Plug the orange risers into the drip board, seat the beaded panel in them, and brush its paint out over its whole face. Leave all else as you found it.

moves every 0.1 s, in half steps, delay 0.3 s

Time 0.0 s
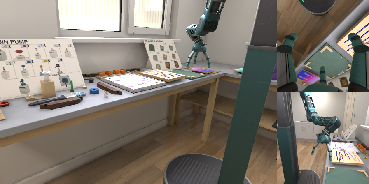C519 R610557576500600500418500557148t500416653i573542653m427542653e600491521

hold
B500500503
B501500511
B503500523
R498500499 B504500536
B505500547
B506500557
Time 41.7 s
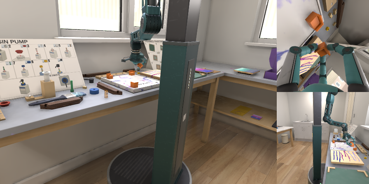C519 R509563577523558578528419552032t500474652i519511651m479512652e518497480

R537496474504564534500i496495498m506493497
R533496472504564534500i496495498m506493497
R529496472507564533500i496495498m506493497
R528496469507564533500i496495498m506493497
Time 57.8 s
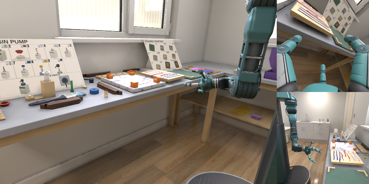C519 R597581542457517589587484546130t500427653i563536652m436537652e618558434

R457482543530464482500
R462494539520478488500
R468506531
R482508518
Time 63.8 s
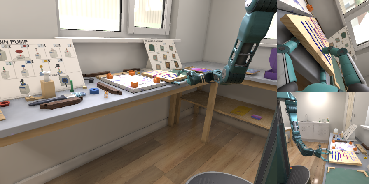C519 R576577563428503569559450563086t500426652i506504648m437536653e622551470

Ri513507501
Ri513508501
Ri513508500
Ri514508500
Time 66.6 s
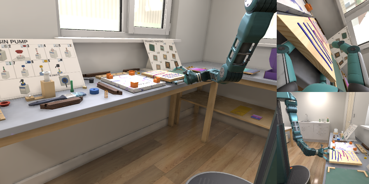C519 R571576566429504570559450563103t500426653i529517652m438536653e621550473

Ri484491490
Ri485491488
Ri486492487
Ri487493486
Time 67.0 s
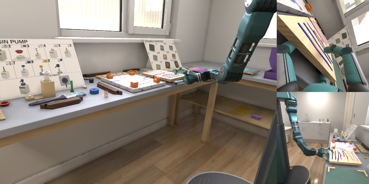C519 R571576566429504570559450563087t500426653i508505643m438536653e621550473

Ri488493485
hold
R500496500501500503500
R503494499503500506500
R503492499505500507500
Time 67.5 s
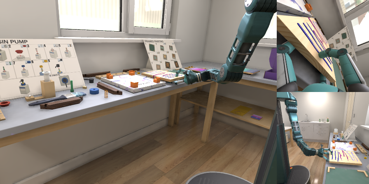C519 R571576566429503570559450563084t500425652i496498633m437536653e621550473

R503492499505500507500t500503500
R503490499505500507500
R504490497505500507500
R502488496507500508500
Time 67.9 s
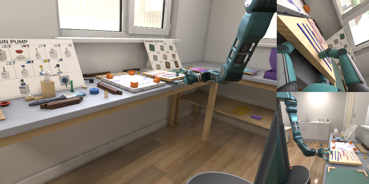C519 R572575566428499570561450561086t500425652i496498632m436537653e621550473

R502488496509500509500
R504484497509500509500
R505480496511500510500
R505476496512500511500
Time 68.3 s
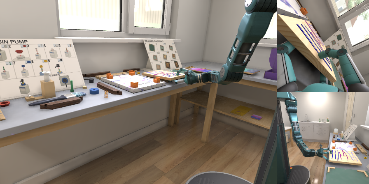C519 R572573566429492570563450559087t500425652i496498632m435538652e621550473

R504478493511500513500
R505478494511500513500i488493485
R505480494511500513500m504497502
R505476496514500512500i487493484m504496502
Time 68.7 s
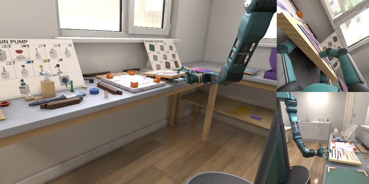C519 R573570565429484569566451556086t500425651i498499634m434538652e621550472

R505474496514500512500m505496502
R505470494513500514500
R506468492513500514500
R504468493511500513500
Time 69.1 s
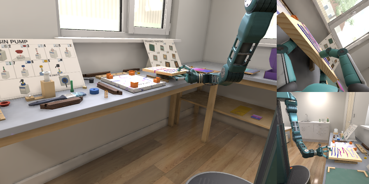C519 R574565564431474567570452553087t500425651i498499634m433539652e622550472

R504472493511500510500
hold
R501492498504500505500
hold
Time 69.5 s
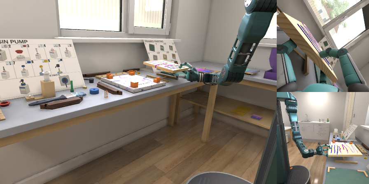C519 R575559563433465566573454550087t500425651i498499634m433538652e622551472

hold
hold
hold
R499494497
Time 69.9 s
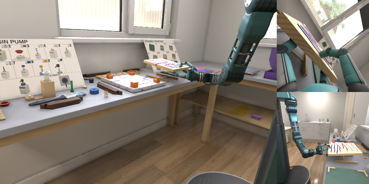C519 R575558563434463565574454549087t500425651i498499634m433538652e622551472

hold
hold
R501496498
hold
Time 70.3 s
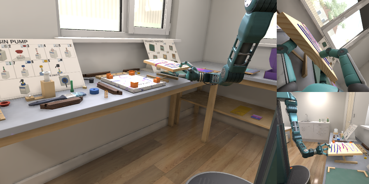C519 R575558563434463565574454549087t500425651i498499634m433538652e622551471

hold
R481496485502500501500
R459496470
R437494456500502500500
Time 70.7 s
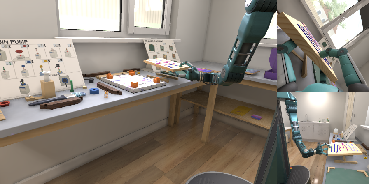C519 R575558563434463565574454549087t500425651i498499634m433538652e622551471

R427492450498502499500
R422492446499502497500
R422494446499500497500
R422494446499500497500
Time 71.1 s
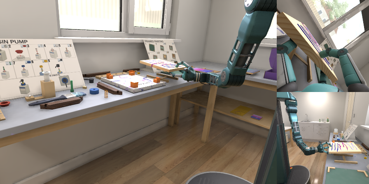C519 R566558557434465566574453549087t500425651i498499634m433538652e619553465

R422494446498500499500
R422494446498502499500
R422494446497502496500
R424494447497500496500
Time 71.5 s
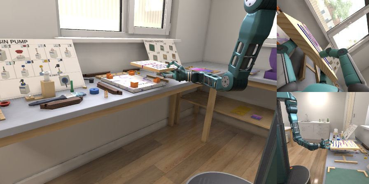C519 R550557546433469568572452550087t500425651i498499634m433538652e616556453

R424494447499500497500
R421494448499500497500
R424496447499500497500
R432498453498500499500
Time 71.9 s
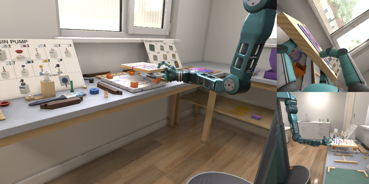C519 R534557535433474570572452550087t500424651i498499634m433538652e615557446

R443504461498500499500
R465514477498500499500
R487520491
R500512500
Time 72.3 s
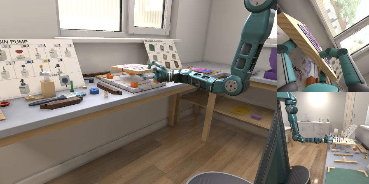C519 R518557525433478571571451551087t500424651i498499634m433538652e614557444

R502502501502500501500
hold
hold
hold
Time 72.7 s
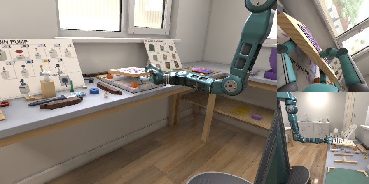C519 R515561523433480571570451552087t500424651i498499634m433538652e612557444

hold
R501494498
hold
R500494500
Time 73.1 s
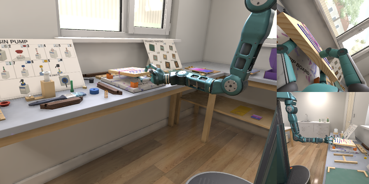C519 R515561523433481572570451552087t500424651i498499634m433539652e612557444

hold
hold
hold
R502502496504498502500
R502508496
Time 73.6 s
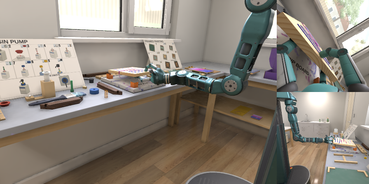C519 R515561523433481572570451552087t500424651i498499634m433538652e612557444

R504510497
R501508498
R500506500
R500506500
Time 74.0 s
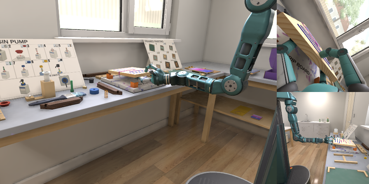C519 R515562523432480571569450552087t500424651i498499634m433538652e612557444

R500504500
R501504498
R500502500502500501500
R499502502498500499500
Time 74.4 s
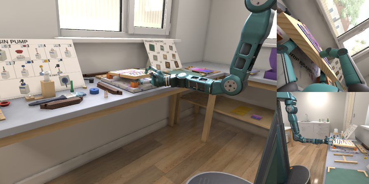C519 R515564523432480571569450552087t500424651i498499634m433538652e612557444

R496502503497500496500
R496504503496500495500
R496506503496500495500
R498506504496500495500
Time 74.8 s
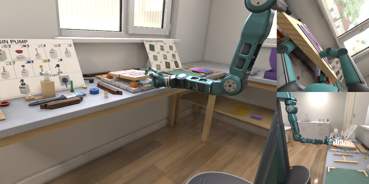C519 R515566523432482571569450553087t500424651i497498634m433538652e612557445

R498506504496500495500
R498506504496500495500
R497506501496500495500
R497506501496500495500
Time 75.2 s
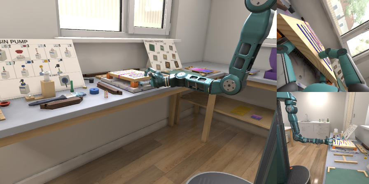C519 R514568524431488572567450555088t500425651i496498632m433538652e611557445

R498504499497500496500
R500504500497500496500
hold
hold
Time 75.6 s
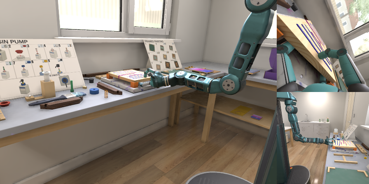C519 R514570525431494572565449557089t500425651i495497631m434538652e611557446

hold
Ri510506511
Ri514508512
Ri514508512
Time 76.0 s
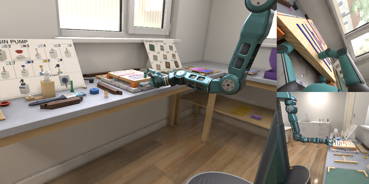C519 R514570525431495572564449558088t500425651i495497630m434538652e611557446

Rt500501500i516509510m502499500
Ri514508507m501501500
Rt500499500i513508504m500501500
Ri508504501m500501500
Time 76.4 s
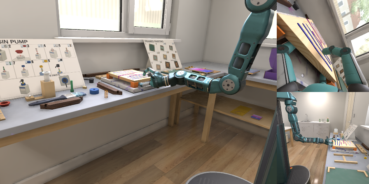C519 R514570525431496572564449558087t500427652i508504642m436537653e611557446

hold
hold
R505500494496500498500
R511500488495502497500
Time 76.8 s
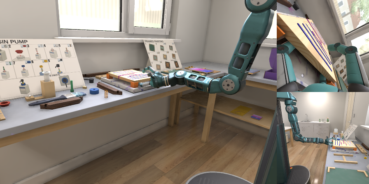C519 R514570525431496572564449558099t500426652i521512647m435537653e611557446

R518502482495502497500
R521502477493500496500
R529502470
R535496464
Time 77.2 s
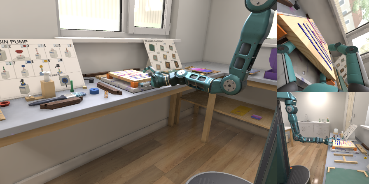C519 R515570523432498573564450558100t500426652i522513647m435537653e612557445

R539492460
R539488455
R536488460i500500501
R530492468i499499503
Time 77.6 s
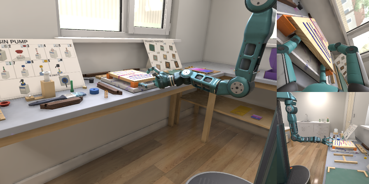C519 R521570517431501573563450560099t500426652i522513647m436537653e617558439

R518496482i498499503
Ri498499503
Ri499499503
hold
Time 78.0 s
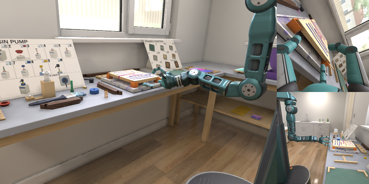C519 R528568509431501573563450560099t500426652i522513649m436537653e625558431

hold
hold
R499502502
hold
hold
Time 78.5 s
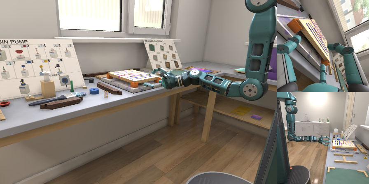C519 R529568509431501573563450560098t500426652i521512652m436537653e626557431

hold
R497494494513492493500t500516501i506503500m504498500
R493488487525482486500t500522501m509495500
R489480483538472479500t500520500m509495500
R486476479546464477500t500513500m509495500
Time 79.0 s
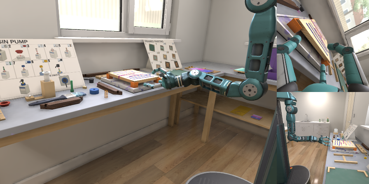C519 R529568509431501573563450560098t500426652i520512653m436537653e625557431

R484474478551460475500t500510500m509495500
R482472479551458475500t500512500m509495500
R477472484553458476500t500512500m509495500
R474472489552456478500t500513500m510494500
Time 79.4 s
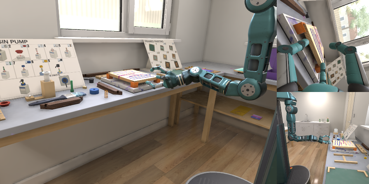C519 R526565506419494558544429555080t500448653i526515653m445532653e624558432

R474472493550456477500t500508500m510494500
R474474498550456477500t500506500m510494500
R473478500551456475500t500504500m511494500
R473480500550456474500m511494500
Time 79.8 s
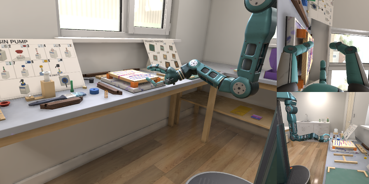C519 R521559501404493528516407532063t500463653i526515653m455526653e618558438

R472484501550456474500t500504499i496498499m504498499
R472488501548456473500t500510496i488493495m511494496
R470494502549456471500t500499500i501500500m504498500
R469498504549456471500
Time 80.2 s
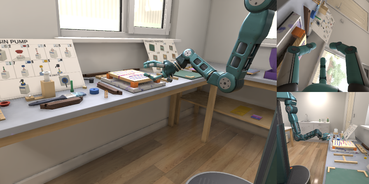C519 R516555500400506496494400498049t500470653i526515653m468519653e609556451

R466502505547454470500
R465504507548454469500
R465506507548456469500
R465506507546456468500
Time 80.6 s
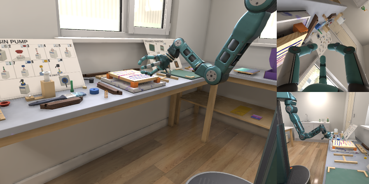C519 R510554500409531472482410460040t500472652i523513651m474515652e597551464

R464506508544458467500
R464508508545458465500
R466510509547456466500
R467512507545456465500
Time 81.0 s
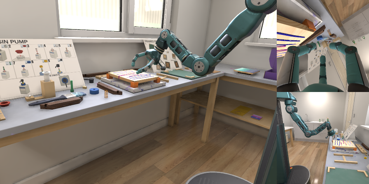C519 R504556501431561461483433427044t500470653i526515652m474515653e582542471

R469514507545456465500
R470516505545456465500
R473518504544458467500
R477518501541460469500
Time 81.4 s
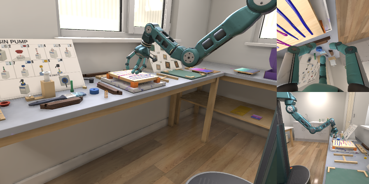C519 R497559503461586467496463407044t500470653i526515652m474515653e568531472

R482514500531466475500
R487508500523476482500
R493504501514488491500
hold
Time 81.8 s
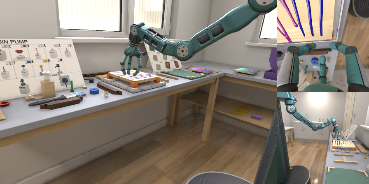C519 R493563504491599489521491403044t500470653i526515652m474515653e558525466

R500500500
hold
B501500501
B506500507
